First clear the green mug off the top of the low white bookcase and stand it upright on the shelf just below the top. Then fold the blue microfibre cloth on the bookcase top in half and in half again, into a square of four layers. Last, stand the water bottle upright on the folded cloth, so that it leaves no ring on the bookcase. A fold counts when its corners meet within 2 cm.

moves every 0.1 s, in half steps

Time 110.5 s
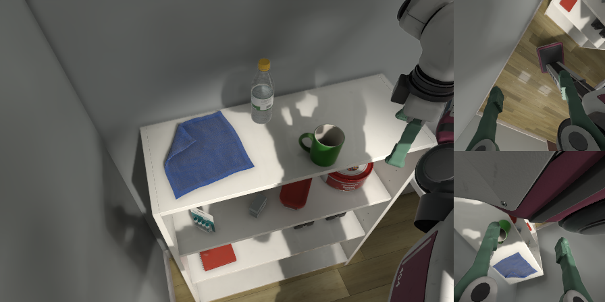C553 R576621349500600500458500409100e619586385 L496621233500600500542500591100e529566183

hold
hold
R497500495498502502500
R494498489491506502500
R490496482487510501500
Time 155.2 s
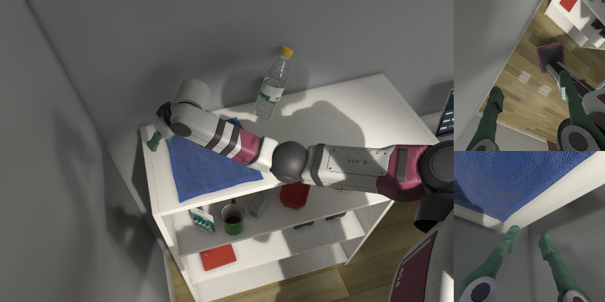C553 R451667387448584515443479420037e529643353 L496621233500600500542500591100e529566183

R512500460507466495500
R514500460505468495503
R514500460505468495500
R514502460507466497500
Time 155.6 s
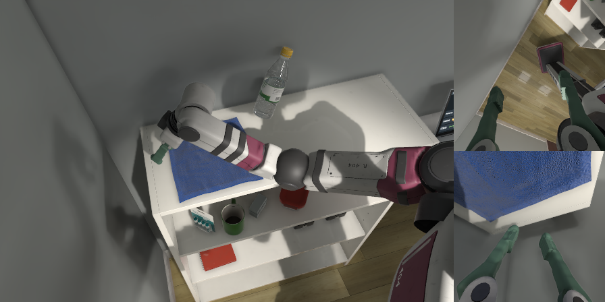C553 R454667378448585506465485408040e531648352 L496621233500600500542500591100e529566183

R516502460507466497500
R516502460507466497500
R518502461507466497500
R518504461507466497500
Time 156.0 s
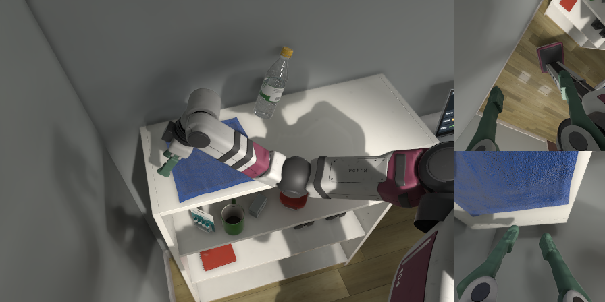C553 R457667369449586498490491401040e532652350 L496621233500600500542500591100e529566183

R518504461506466499500
R520506461506466499500
R520506463506468499500
R519506467506470499500
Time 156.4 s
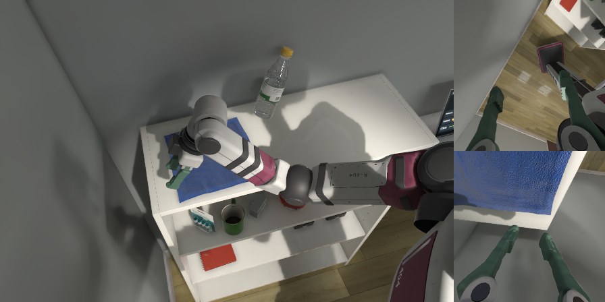C553 R461668362451587491512496401040e534657347 L496621233500600500542500591100e529566183

R516506471506474499500
R513506476504478499500
R510504484502484500500
R506502491500490500500
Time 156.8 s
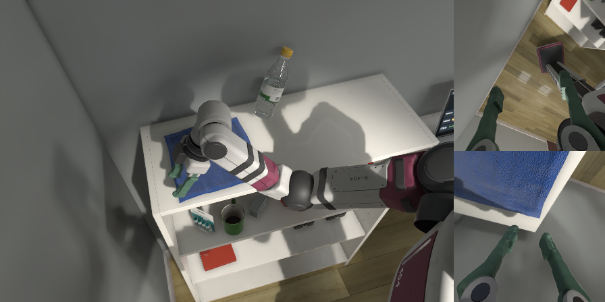C553 R464669356453587486529500404040e535659345 L496621233500600500542500591100e529566183

R503502496
hold
R500500500
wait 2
R502506500
R506512501
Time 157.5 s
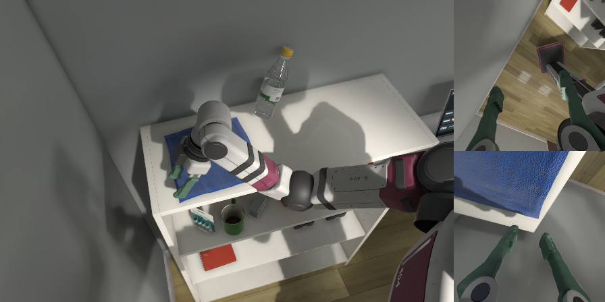C553 R465670356453587485530500405040e535659345 L496621233500600500542500591100e529566183

R510522502
R512532502
R510536502
R510536502
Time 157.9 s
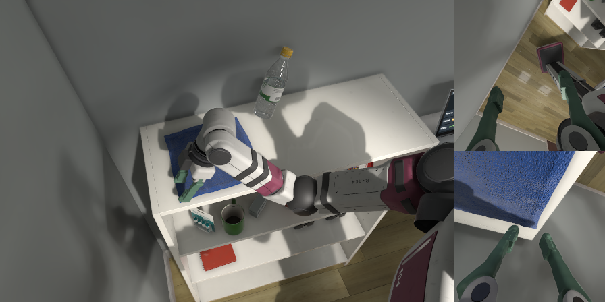C553 R467676357453587485530500405040e538664344 L496621233500600500542500591100e529566183

R508530502
R504522501
R502514500
R500508502502500500490
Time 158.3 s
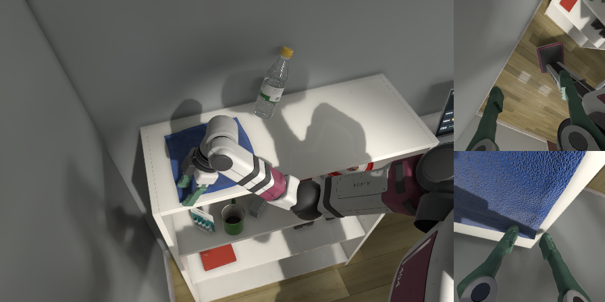C553 R468681357453587485530500405040e541666343 L496621233500600500542500591100e529566183

R499504506
R498502508500500498481
R496502511
R496502511498500500480
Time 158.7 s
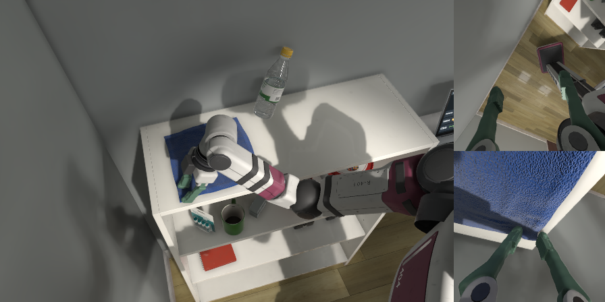C553 R467682358454587486530500405023e540666344 L496621233500600500542500591100e529566183

R496500511
R496500511500500500493
R498500512502500500494
R498500510
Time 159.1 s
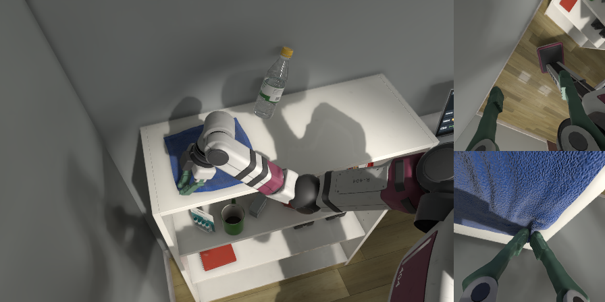C553 R466682361454587485530500405005e540665346 L496621233500600500542500591100e529566183

hold
hold
hold
R499492504
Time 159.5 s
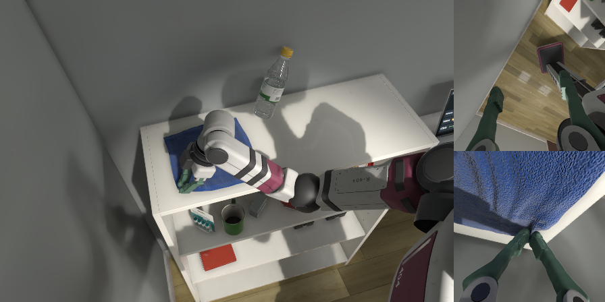C553 R466682362453587485530500405003e540664347 L496621233500600500542500591100e529566183

R496482507
R494470517502500500500
R492462529
R488458540502500502500
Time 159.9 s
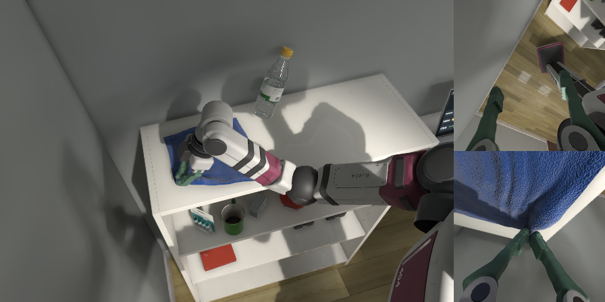C553 R465676365453587486530501405003e538660351 L496621233500600500542500591100e529566183

R483458552
R482466560502500500500
R480476565
R478490567
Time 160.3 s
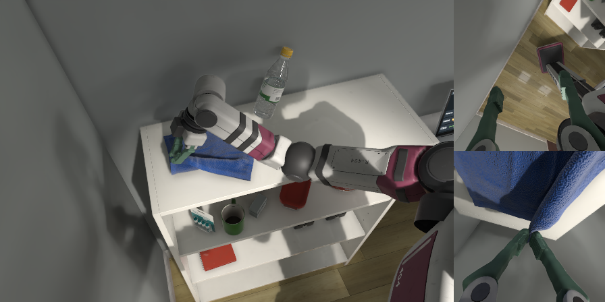C553 R461669378453587487531502405003e535649360 L496621233500600500542500591100e529566183

R478502567504500503500
R478516565505500503500
R479526561507502504500
R483534552509502504500
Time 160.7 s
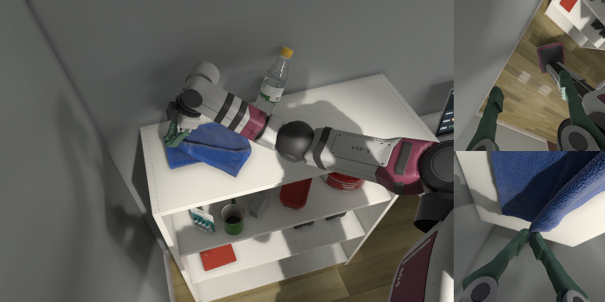C553 R456672392452587489530505405003e532637364 L496621233500600500542500591100e529566183

R487536542509502504500
R492528527507500504500
R495520515507500504500
R496510507
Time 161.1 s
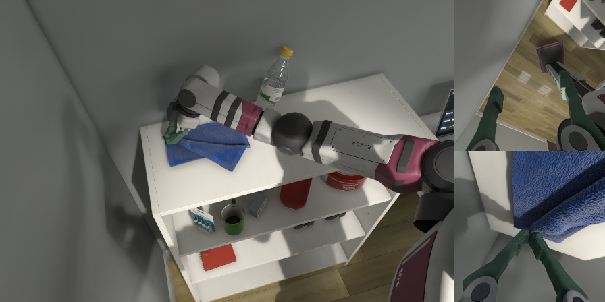C553 R454678399450586493530510405003e530632363 L496621233500600500542500591100e529566183

R500504502
hold
hold
R500502500500500500512
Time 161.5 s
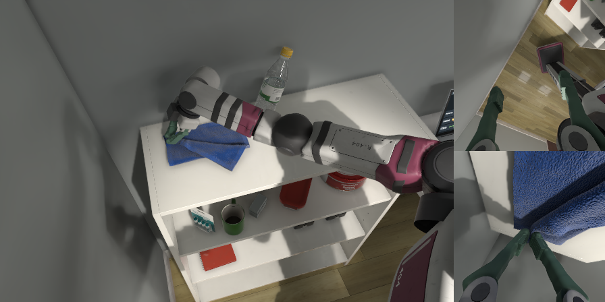C553 R454678399449586494530511405003e530632363 L496621233500600500542500591100e529566183

hold
hold
hold
hold
hold
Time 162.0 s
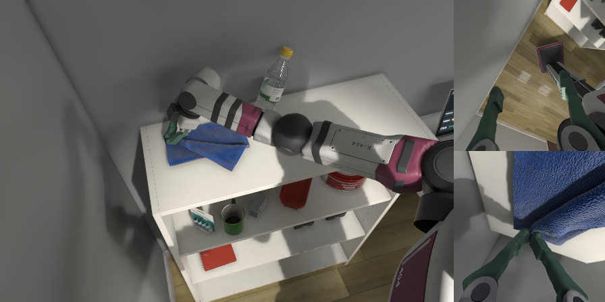C553 R454678399449586494530511405003e530632363 L496621233500600500542500591100e529566183

hold
hold
R500500500500500500510
hold
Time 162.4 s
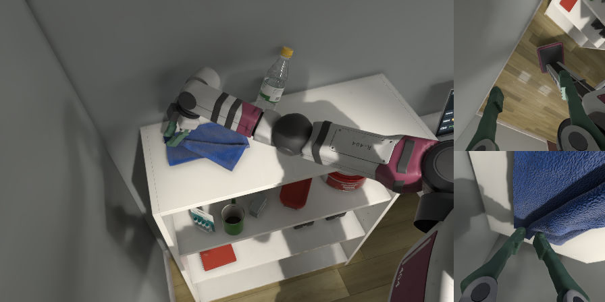C553 R454678399449586494530511405019e530632363 L496621233500600500542500591100e529566183

hold
hold
R500498500
R500492500
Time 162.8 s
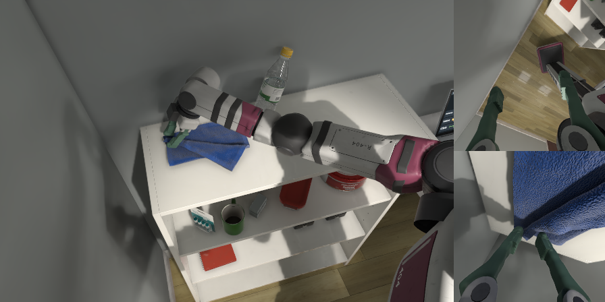C553 R454678399449586494530511405025e530632363 L496621233500600500542500591100e529566183

R498484502
R497470505
R497458505502500502500
R497454505
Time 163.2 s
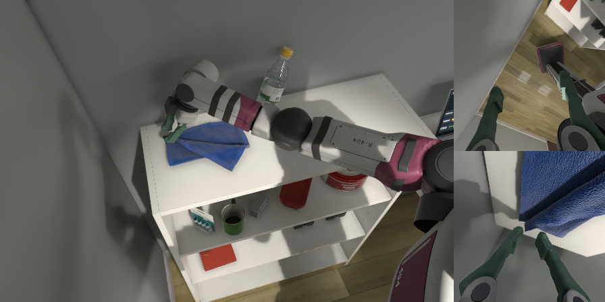C553 R454673400449586494530511405025e530629364 L496621233500600500542500591100e529566183

R497458505502500500500
R497466504502498500500
R498478502
hold
